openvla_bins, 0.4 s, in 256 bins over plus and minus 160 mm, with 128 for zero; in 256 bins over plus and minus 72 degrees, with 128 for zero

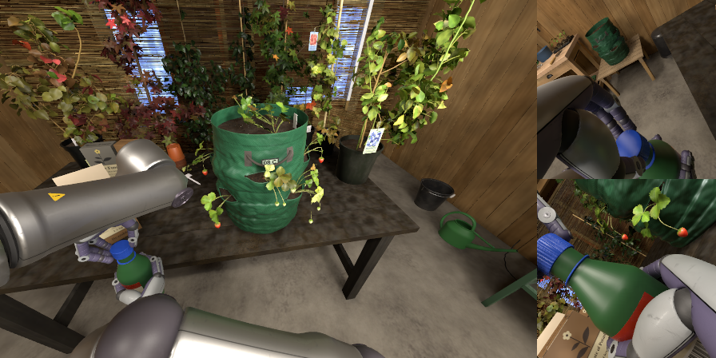R -391 251 526, -81 -45 38, 57 -47 67, 42, tips 18 26 134, 26 88 137, 5 80 137, -15 82 133. L -358 161 446, -7 80 59, 90 -20 38, 31, tips 17 -27 137, 24 -73 138, 5 -74 137, -13 -68 134. Camera 660, 0 -81 -59

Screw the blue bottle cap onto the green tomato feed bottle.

128 128 128 128 128 128 65 128 128 128 128 128 128 128 128 128 128 128 128 128 134 132 128 128 128 37 128 128 128 128 128 128 128 128 128 128 128 128
